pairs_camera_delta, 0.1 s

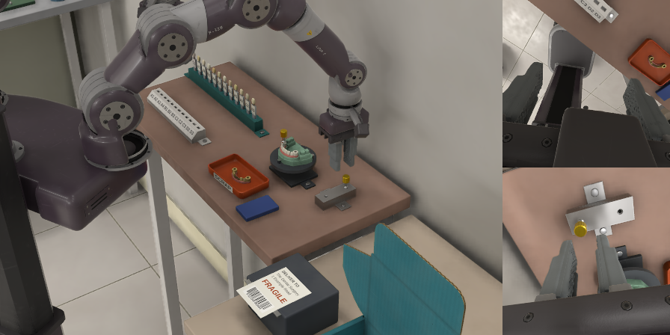R 196 -14 1693, 2 81 58, -89 29 -37, 25. L -190 -261 1779, 4 82 58, 86 27 -43, 94. Base. Camera 1061, -4 -82 -58

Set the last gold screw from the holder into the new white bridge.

R: position x=+10 y=+12 z=+0 rotation rx=-0.4 ry=-1.8 rz=-1.7 | L: position x=+0 y=+0 z=+0 | base forward=+0 left=+0 turn_left=+0.0
